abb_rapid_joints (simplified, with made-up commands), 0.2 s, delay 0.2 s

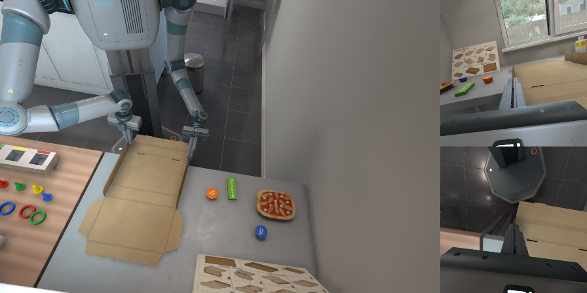R joints 60 24 -111 125 -131 84 -43, 318 -82 837, -2 -6 -100, 46 89 -6, 2. L joints -21 -2 10 93 -66 42 58, 478 172 836, 89 -46 1, -46 -89 -6, 2. Torso joints 867. Base. Camera 1060 -5 1757, -52 29 -80, 34 93 12
T_ROB_R: MoveAbsJ [59.5,23.8,-111.4,125.2,-130.7,84.4,-42.8], v10, fine, tool0;
T_ROB_R: g_MoveTo 2.1;
T_ROB_L: MoveAbsJ [-21.3,-1.9,10.2,93.1,-65.6,41.9,58.3], v10, fine, tool0;
T_ROB_L: g_MoveTo 2.3;
Set_torso [866.5];
Set_base [0.0,0.0,0.0];

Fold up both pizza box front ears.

T_ROB_R: MoveAbsJ [58.7,26.0,-111.7,126.4,-134.3,81.7,-43.1], v50, fine, tool0;
T_ROB_R: g_MoveTo 0.0;
T_ROB_L: MoveAbsJ [-21.5,-1.0,9.5,93.7,-65.6,40.6,62.1], v20, fine, tool0;
T_ROB_L: g_MoveTo 0.0;
Set_base [0.2,0.1,0.0];
